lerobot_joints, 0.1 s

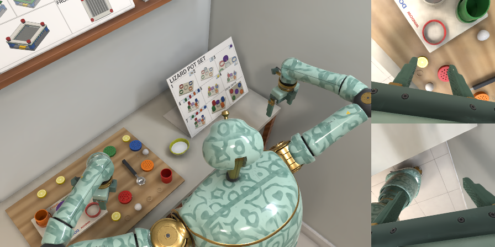R joints 40 130 -26 124 152 -94 39, 305 -458 185, -1 0 -100, 0 -100 0, 110. L joints 113 71 -90 131 137 -123 154, 393 314 110, 5 9 -99, 79 -61 -1, 59. Torso joints 258. Base. Camera -231 405 1199, 52 -37 -77, -58 -81 0
{"right_j1.pos": 39.8, "right_j2.pos": 129.9, "right_j3.pos": -26.3, "right_j4.pos": 123.5, "right_j5.pos": 152.2, "right_j6.pos": -94.2, "right_j7.pos": 39.2, "right_grip.pos": 100, "left_j1.pos": 113.1, "left_j2.pos": 71.4, "left_j3.pos": -90.1, "left_j4.pos": 131.0, "left_j5.pos": 137.3, "left_j6.pos": -122.8, "left_j7.pos": 154.1, "left_grip.pos": 54, "t1.pos": 257.9, "forward.pos": 0.0, "left.pos": 0.0, "turn_left.pos": 0.0}

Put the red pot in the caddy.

{"right_j1.pos": 39.7, "right_j2.pos": 129.8, "right_j3.pos": -26.3, "right_j4.pos": 123.4, "right_j5.pos": 152.2, "right_j6.pos": -94.2, "right_j7.pos": 39.2, "right_grip.pos": 100, "left_j1.pos": 112.1, "left_j2.pos": 62.2, "left_j3.pos": -90.1, "left_j4.pos": 132.4, "left_j5.pos": 136.7, "left_j6.pos": -118.9, "left_j7.pos": 157.5, "left_grip.pos": 57, "t1.pos": 258.0, "forward.pos": -0.1, "left.pos": 0.0, "turn_left.pos": 0.0}
